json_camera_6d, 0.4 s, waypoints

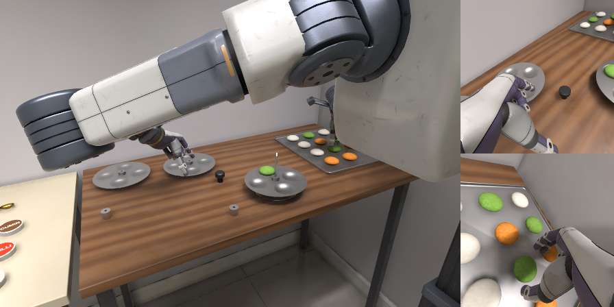R 423 -53 1121, 3 91 42, 57 -35 74, 66, tips 15 6 124, 24 87 126, 7 87 125, -10 40 66, -21 39 60. L -128 29 862, 48 81 35, -4 41 -91, 72, tips 15 12 123, 15 -106 124, 6 -43 74, -10 -41 66, -21 -39 59. Base. Camera 484, -3 -91 -42
{"right": {"position": [0.423, -0.053, 1.121], "rotation": [-0.819, -0.218, 0.531, 0.573, -0.354, 0.739], "gripper": 0.066, "thumb": [0.015, 0.006, 0.124], "index": [0.024, 0.087, 0.126], "middle": [0.007, 0.087, 0.125], "ring": [-0.010, 0.040, 0.066], "little": [-0.021, 0.039, 0.060]}, "left": {"position": [-0.128, 0.029, 0.862], "rotation": [0.878, -0.421, -0.228, -0.037, 0.414, -0.910], "gripper": 0.072, "thumb": [0.015, 0.012, 0.123], "index": [0.015, -0.106, 0.124], "middle": [0.006, -0.043, 0.074], "ring": [-0.010, -0.041, 0.066], "little": [-0.021, -0.039, 0.059]}, "base": [0.000, 0.000, 0.000]}

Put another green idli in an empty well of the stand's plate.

{"right": {"position": [0.423, -0.026, 1.134], "rotation": [-0.815, -0.220, 0.536, 0.579, -0.354, 0.735], "gripper": 0.066, "thumb": [0.015, 0.006, 0.124], "index": [0.024, 0.087, 0.126], "middle": [0.007, 0.087, 0.126], "ring": [-0.010, 0.040, 0.065], "little": [-0.022, 0.039, 0.059]}, "left": {"position": [-0.128, 0.029, 0.863], "rotation": [0.878, -0.422, -0.228, -0.037, 0.414, -0.909], "gripper": 0.072, "thumb": [0.015, 0.012, 0.123], "index": [0.015, -0.105, 0.124], "middle": [0.006, -0.044, 0.075], "ring": [-0.010, -0.041, 0.066], "little": [-0.021, -0.039, 0.060]}, "base": [0.000, 0.000, 0.000]}
